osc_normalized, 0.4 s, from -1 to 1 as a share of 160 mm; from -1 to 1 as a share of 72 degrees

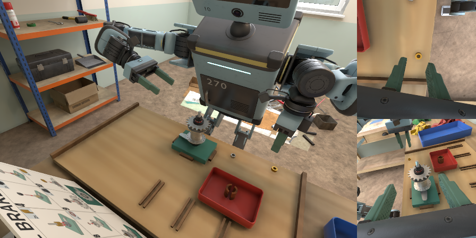R 415 -126 219, -2 94 -34, 100 2 1, 74. L 357 250 126, -1 0 -100, -98 18 1, 34. Base. Camera 874 200 495, -70 -40 -59, -53 84 6

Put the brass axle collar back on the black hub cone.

[0.000, 0.000, 0.000, 0.000, 0.000, 0.000, -0.34, -0.030, 0.109, -0.341, -0.004, 0.001, 0.258, 0.38, 0.000, 0.000, 0.000]
